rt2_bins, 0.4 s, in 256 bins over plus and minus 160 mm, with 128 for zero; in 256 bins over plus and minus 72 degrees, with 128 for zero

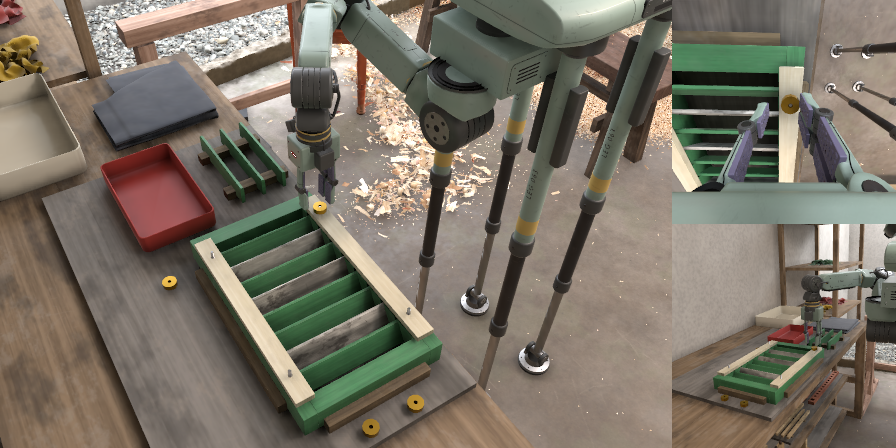R 522 -59 125, 0 0 -100, -100 2 0, 38. Base. Camera 1007 747 981, -39 -59 -71, -83 56 0

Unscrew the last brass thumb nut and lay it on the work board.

0 122 129 127 128 128 122 173 128 128 128
